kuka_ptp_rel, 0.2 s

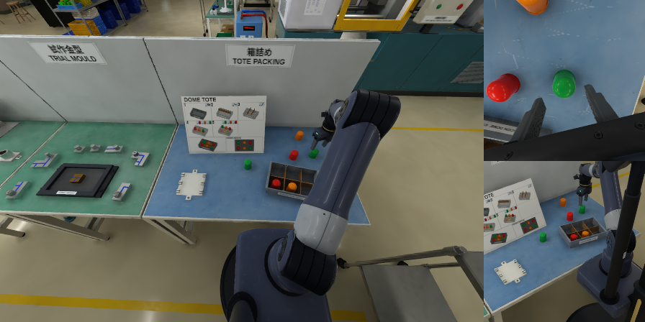R joints 23 56 60 0 64 -44, 588 -225 85, 0 0 -100, 35 -94 0, 60. Torso joints 497. Base. Camera 15 155 714, 59 2 -81, 3 -100 0

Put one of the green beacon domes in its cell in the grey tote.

PTP_REL {A1 0.06, A2 1.39, A3 1.16, A4 0.01, A5 -2.55, A6 -0.07}
